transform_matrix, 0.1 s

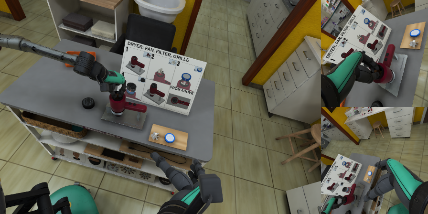R 483 -146 380, 25 83 -50, 78 -48 -39, 96, tips 15 -12 123, 21 106 124, 4 106 125, -13 107 122, -28 104 102. L 512 266 168, -1 1 -100, -100 -7 1, 4, tips 15 -37 125, 24 -56 125, 7 -56 125, -10 -40 61, -21 -40 55. Base. Camera 322 -208 760, 44 44 -79, 83 -53 16
right matrix: 0.566 0.784 0.255 0.483 0.295 -0.481 0.826 -0.146 0.770 -0.392 -0.503 0.380; gripper: 0.096; thumb: 0.015 -0.012 0.123; index: 0.021 0.106 0.124; middle: 0.004 0.106 0.125; ring: -0.013 0.107 0.122; little: -0.028 0.104 0.102
left matrix: 0.071 -0.997 -0.006 0.512 -0.997 -0.071 0.006 0.266 -0.006 0.005 -1.000 0.168; gripper: 0.004; thumb: 0.015 -0.037 0.125; index: 0.024 -0.056 0.125; middle: 0.007 -0.056 0.125; ring: -0.010 -0.040 0.061; little: -0.021 -0.040 0.055
base: 0.000 0.000 0.000

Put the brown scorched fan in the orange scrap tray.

right matrix: 0.566 0.784 0.255 0.483 0.295 -0.481 0.826 -0.146 0.770 -0.392 -0.503 0.379
left matrix: 0.071 -0.997 -0.007 0.512 -0.997 -0.071 0.005 0.266 -0.006 0.006 -1.000 0.177; gripper: 0.000; thumb: 0.016 -0.045 0.122; index: 0.023 -0.053 0.124; middle: 0.006 -0.053 0.124; ring: -0.010 -0.040 0.058; little: -0.021 -0.040 0.054
